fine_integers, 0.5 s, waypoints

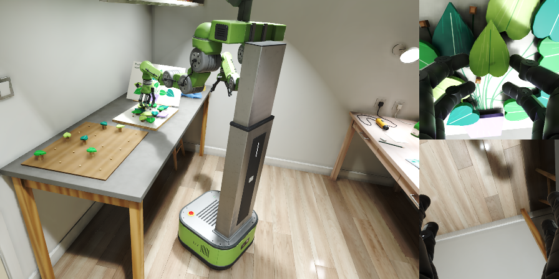R 410 -430 135, 0 1 -100, 97 24 0, 126, tips 18 -74 147, 18 74 147, -18 74 147, -18 -74 147. L 646 85 67, 1 0 -100, 25 -97 0, 42, tips 18 29 147, 18 -29 146, -18 -24 146, -18 24 145. Base. Camera -708 1168 714, 53 -72 -45, -77 -63 10
41012,-43039,13469,-19396,-24671,-72,12610,1842,-7384,14667,1842,7366,14673,-1842,7366,14673,-1842,-7366,14673,64615,8481,6663,31152,3940,133,4225,1839,2894,14651,1842,-2931,14637,-1842,-2404,14554,-1842,2433,14549,0,0,0

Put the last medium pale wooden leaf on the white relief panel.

41003,-43042,13473,-19405,-24683,-61,12610,1842,-7381,14668,1842,7362,14674,-1842,7362,14675,-1842,-7362,14675,64605,8439,5444,31129,4084,318,2726,1839,2515,14563,1842,-2301,14554,-1842,-2395,14510,-1842,2440,14504,-7,-2,-1
